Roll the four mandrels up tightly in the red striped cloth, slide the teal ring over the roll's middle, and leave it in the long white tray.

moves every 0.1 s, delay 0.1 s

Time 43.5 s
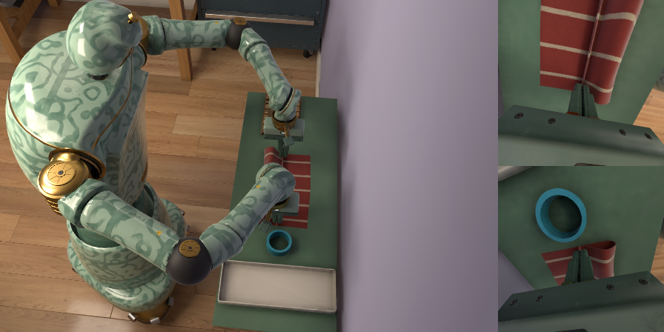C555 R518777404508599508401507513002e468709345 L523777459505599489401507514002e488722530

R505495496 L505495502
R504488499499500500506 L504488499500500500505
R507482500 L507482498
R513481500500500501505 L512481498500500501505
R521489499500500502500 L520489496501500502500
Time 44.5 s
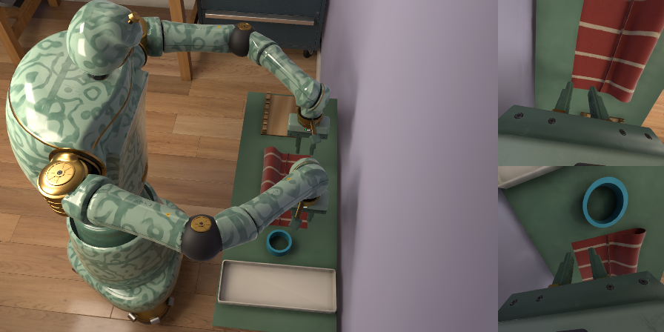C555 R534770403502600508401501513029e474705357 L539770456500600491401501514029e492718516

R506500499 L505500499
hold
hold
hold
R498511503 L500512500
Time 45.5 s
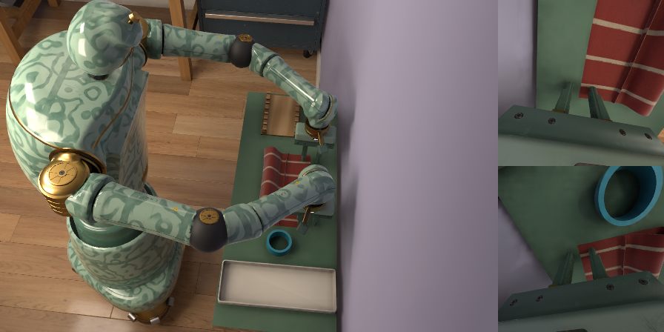C555 R537779404501600508401500513029e476711363 L543779455499600491401500514029e492722511

L500503500
hold
R499504500500500500493 L500503500501500500493
R497503500 L498502500
R496502500500500500487 L496501501500500500491
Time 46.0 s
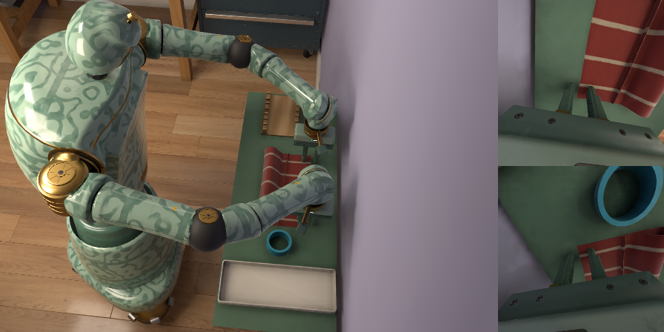C555 R537779404501600508401500513022e476711363 L542779455499600492401500514022e492722510

R495502500 L495501501
R495502500500500500493 L496501501500499500493
R494502501 L495501501500500500493
R495502500501501500495 L495501501500500500495
R495502500 L495501501
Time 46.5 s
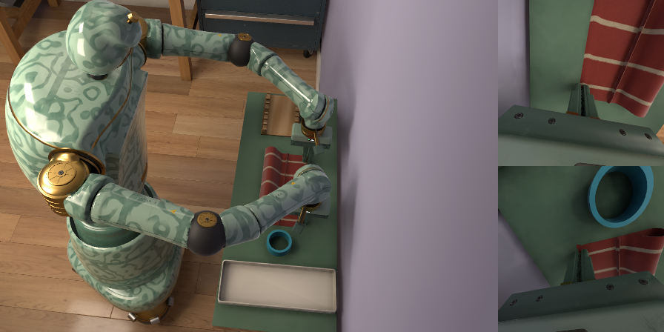C555 R535779405501600508401500514000e475711360 L540779455499600492401500514000e492723513

R496502500500500500500 L496501501
hold
R498502500
hold
L499501501500500500500
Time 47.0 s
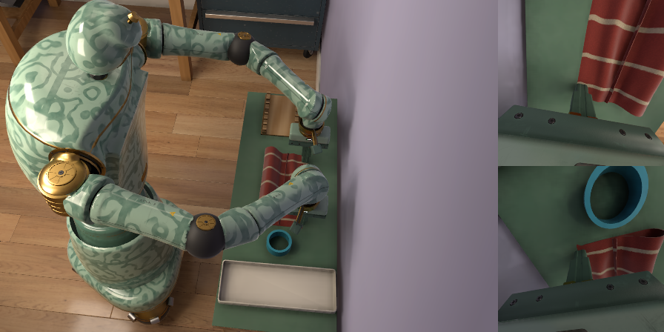C555 R534779405502600508401500514000e475711359 L539779456499600492401500514000e492723514

hold
hold
hold
R503489500500500501528 L504488499500500500528
R508477499500500501534 L508476498500500500534
R508477500 L508477498
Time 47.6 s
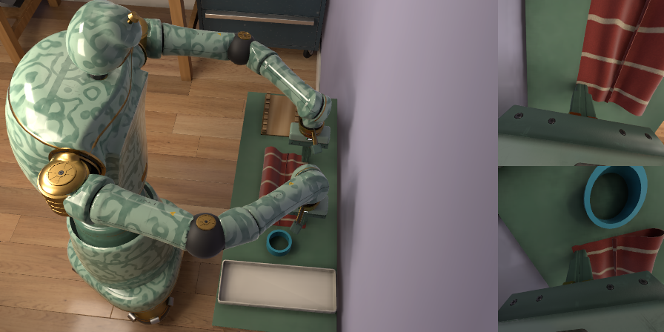C555 R534778404501600508401500514013e475710360 L540778456499600492401500514009e492722514

R504488499 L504488499
R502496500
hold
hold
hold
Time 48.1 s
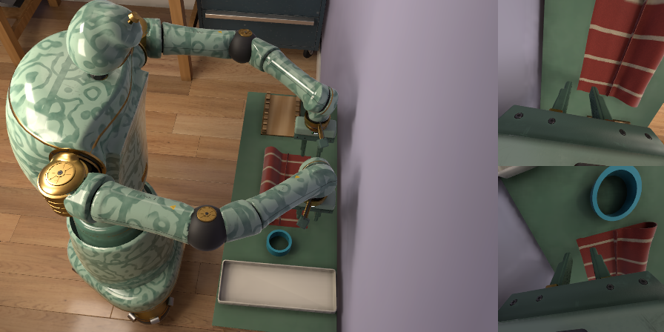C555 R537772404501600509401499514034e476707362 L542772455499600492401500514034e493718512

L500499500
R499501500500500499496 L500501500500500500496
R499511500 L500510500
R499520499500500500500 L499520500
R500520499 L500520500
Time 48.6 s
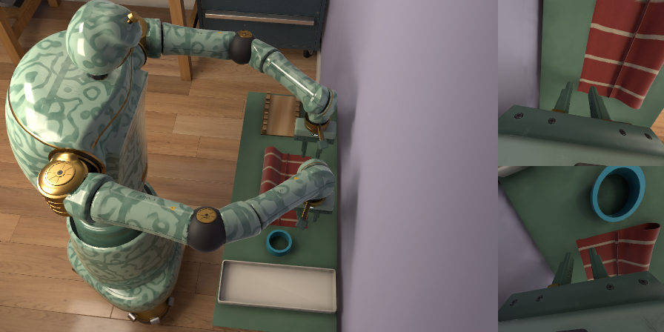C555 R537775404501600509401500514030e476707361 L542775455499600492401500514030e492719511

R500514500 L500514500
R499507500 L499506500
hold
L500502500
hold
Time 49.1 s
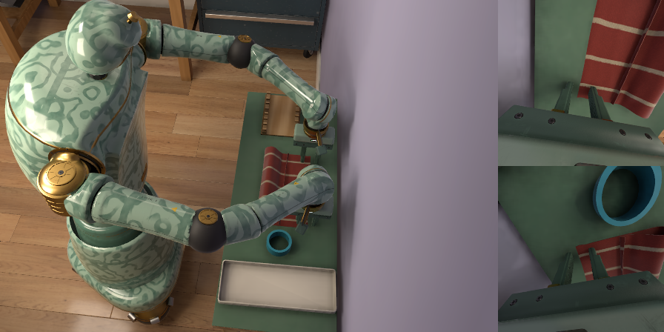C555 R537779404501600509401500514030e476711362 L543779455499600492401500514030e492723511

hold
R497502500500500500492 L498501500500500500492
R496502500500500500484 L496501501500500500484
R495502500 L495501501
R495502501500500500493 L495501501500500500493
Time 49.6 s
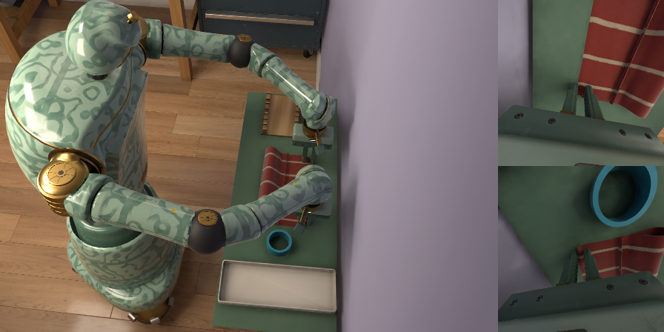C555 R536779404501600508401500514014e475711361 L541779455499600492401500514014e492723512

R494502501 L495501500
R495502500500500500495 L495501501500500500495
R495502500 L495501501
R495502500 L496501501
L497501500
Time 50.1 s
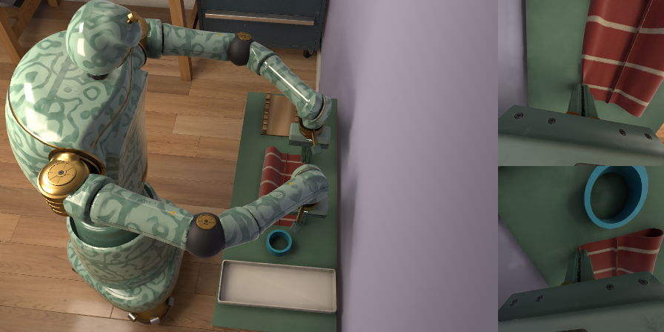C555 R534779405501600508401500514002e475710359 L539779455499600492401500514002e491723514

hold
hold
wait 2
R497493499 L498491501
R495484499 L496481501
R490475499500500498500 L491472502499500498500
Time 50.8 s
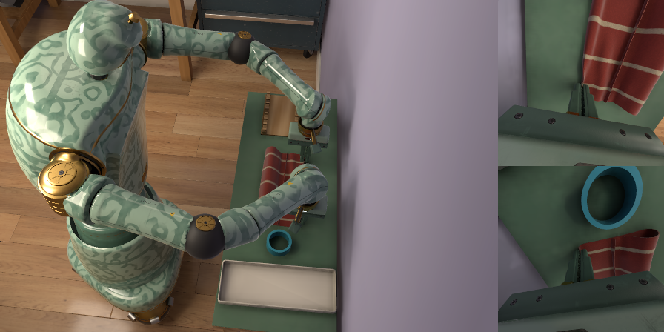C555 R533777404501600508401500514002e475710358 L539777456499600492401500514002e492723515

R484472500500500496500 L484471503499499497500
R478474502500500496500 L478473505500500496500
R474479502500500497500 L474478505500500496500
R471485502499500497500 L470484505500500496500
R469491502499500496500 L467490506500500496500
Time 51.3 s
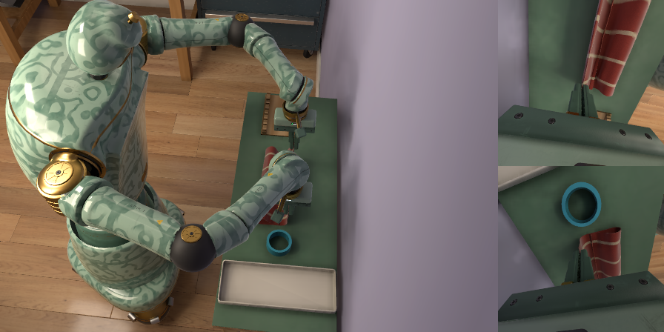C555 R521764405509599508401508513002e469701347 L526763458507599490401508513002e490715528

R468499503499500496500 L467498506500500496500
R469505503500500497500 L468506505500500497500
R473511503500500497500 L472512504500500497500
R478514502499500496500 L477515504500500496500
R485513501499500496500 L484515503500500496500
